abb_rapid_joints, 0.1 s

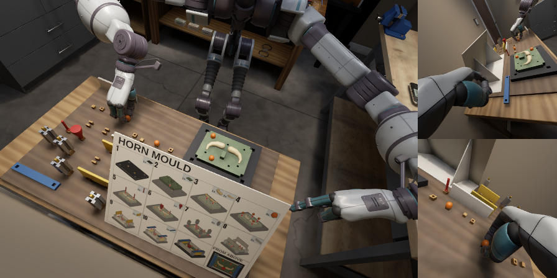R joints 145 77 -112 130 -128 70 -106, 659 -355 842, 3 -2 -100, 97 -23 4, 6, tips 21 39 153, 24 76 155, 9 54 92. L joints 119 40 -61 55 110 -85 -60, 929 302 954, 3 -14 -99, -26 95 -14, 0, tips 44 -96 117, 40 -136 150, 8 -50 80. Torso joints 270. Base. Camera 1135 -41 1494, -57 1 -82, -16 98 13
T_ROB_R: MoveAbsJ [144.7,77.2,-112.3,130.2,-127.8,70.4,-105.8], vmax, fine, tool0;
T_ROB_R: g_MoveTo 5.7;
T_ROB_R: Set_thumb [21.5,38.9,153.2];
T_ROB_R: Set_index [23.7,76.4,155.4];
T_ROB_R: Set_middle [8.9,53.8,92.2];
T_ROB_L: MoveAbsJ [119.2,39.9,-60.6,54.9,110.5,-84.8,-59.7], vmax, fine, tool0;
T_ROB_L: g_MoveTo 0.0;
T_ROB_L: Set_thumb [44.0,-95.5,117.4];
T_ROB_L: Set_index [39.9,-136.3,149.9];
T_ROB_L: Set_middle [7.7,-49.8,80.1];
Set_torso [270.0];
Set_base [0.0,0.0,0.0];

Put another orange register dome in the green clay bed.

T_ROB_R: g_MoveTo 1.8;
T_ROB_R: Set_thumb [21.5,43.4,153.2];
T_ROB_R: Set_index [23.6,75.9,155.2];
T_ROB_R: Set_middle [8.9,53.8,92.4];
T_ROB_L: Set_thumb [43.9,-95.5,117.3];
T_ROB_L: Set_index [39.5,-135.5,149.6];
T_ROB_L: Set_middle [7.7,-49.8,80.0];
Set_base [0.1,0.0,0.0];
